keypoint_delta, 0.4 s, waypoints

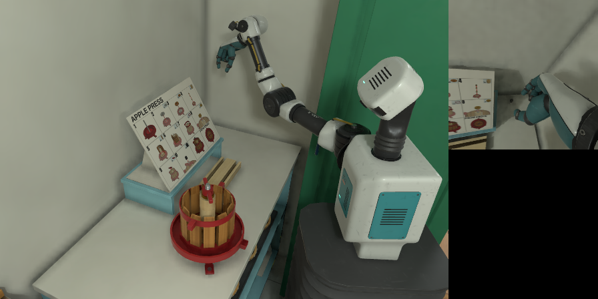R 12 481 1374, -24 95 -21, -62 1 78, 23, tips 15 21 125, 16 73 125, 6 43 75, -10 40 66, -22 39 60. Base. Camera 1727, 2 55 84, 100 -3 0

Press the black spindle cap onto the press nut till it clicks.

R500600499502501497497501504t500500500i500500500m500500499r501500500l500501500 B500500500
